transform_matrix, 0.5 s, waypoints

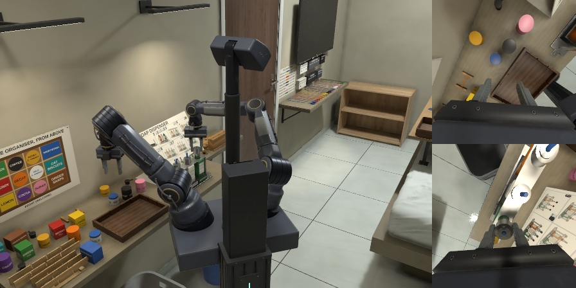R 541 23 184, 0 0 -100, 30 95 0, 37. L 404 439 194, -1 -1 -100, -39 -92 1, 55. Base. Camera -1138 338 982, 88 -22 -41, -25 -97 -2
right matrix: -0.953 0.304 0.000 0.541 0.304 0.953 -0.005 0.023 -0.002 -0.005 -1.000 0.184; gripper: 0.037
left matrix: 0.923 -0.385 -0.007 0.404 -0.385 -0.923 -0.009 0.439 -0.003 0.011 -1.000 0.194; gripper: 0.055
base: 0.000 0.000 0.000

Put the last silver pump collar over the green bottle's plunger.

right matrix: -0.953 0.304 0.001 0.541 0.304 0.953 -0.004 0.022 -0.002 -0.004 -1.000 0.171; gripper: 0.027
left matrix: 0.923 -0.385 -0.007 0.404 -0.385 -0.923 -0.008 0.439 -0.004 0.011 -1.000 0.194
